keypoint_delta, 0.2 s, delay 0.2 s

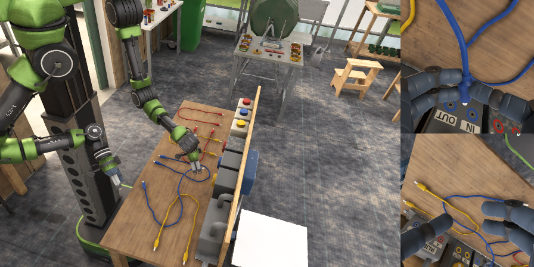R -256 896 648, 33 93 -14, -41 28 87, 30, tips 0 -24 130, 12 23 131, -12 23 131. L 64 1000 842, 28 95 -12, -11 16 98, 5, tips 0 10 125, 12 -12 131, -12 -14 131. Base. Camera 1895, 5 67 74, 100 -8 0

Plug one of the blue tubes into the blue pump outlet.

R500500500502499497498501504t500500499i500500500m500500500 L554530496498501504480508516t500483488i500518488m500519488 B500500500
